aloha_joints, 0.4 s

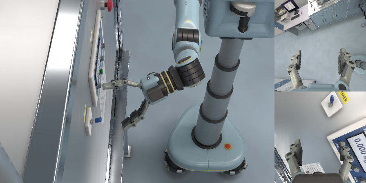R joints 91 4 38 -62 -82 -10, 707 -487 1656, 35 -90 -27, -45 -42 79, 104. L joints 56 120 115 -69 96 -1, 254 497 1679, 65 21 -73, -14 -91 -39, 104. Torso joints 703. Camera 1312 -397 2590, -58 -2 -82, -3 100 0
[0.984, 2.090, 2.005, -1.198, 1.678, -0.015, 1.00, 1.587, 0.066, 0.668, -1.076, -1.425, -0.170, 1.00, 0.703]

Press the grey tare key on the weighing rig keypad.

[0.981, 2.095, 2.006, -1.195, 1.673, -0.015, 1.00, 1.594, 0.082, 0.655, -1.066, -1.410, -0.170, 1.00, 0.703]
